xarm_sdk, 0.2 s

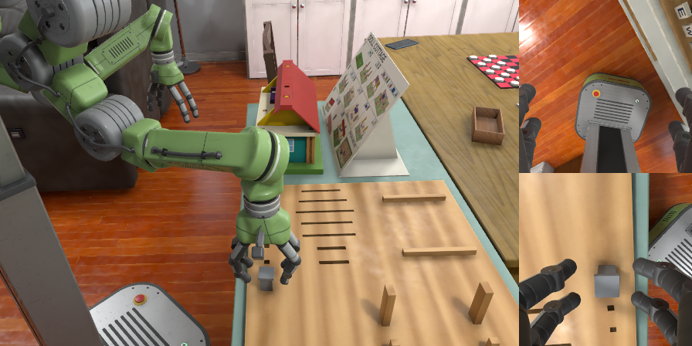R 173 -482 83, 1 0 -100, -65 76 0, 52, tips 19 -34 147, 18 34 147, -18 34 146, -18 -34 147. L 400 124 128, 0 0 -100, 17 -98 0, 126, tips 18 74 147, 18 -74 147, -18 -74 147, -18 74 147. Base. Camera -202 -877 679, 56 60 -57, 71 -71 -4
right.set_servo_cartesian([172.8, -481.6, 82.7, -179.8, 0.2, -139.7])
right.set_gripper_position(351)
right.move_thumb(18.8, -34.4, 146.9)
right.move_index(18.4, 33.7, 146.5)
right.move_middle(-18.4, 33.5, 146.0)
right.move_ring(-18.4, -34.0, 146.7)
left.set_servo_cartesian([399.6, 123.9, 127.9, 179.9, 0.1, 10.0])
left.set_gripper_position(850)
left.move_thumb(18.4, 74.0, 146.6)
left.move_index(18.4, -74.1, 146.5)
left.move_middle(-18.4, -74.1, 146.5)
left.move_ring(-18.4, 74.1, 146.5)
base.move(0.0, 0.0, 0.0)

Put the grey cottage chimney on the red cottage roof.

right.set_servo_cartesian([171.3, -481.0, 77.4, -180.0, -0.1, -139.7])
right.set_gripper_position(350)
right.move_thumb(18.8, -34.9, 146.4)
right.move_index(18.4, 33.3, 146.8)
right.move_middle(-18.4, 33.8, 146.1)
right.move_ring(-18.4, -33.6, 146.4)
left.set_servo_cartesian([399.6, 123.5, 127.8, 179.8, 0.2, 10.0])
base.move(0.1, 0.0, 0.0)
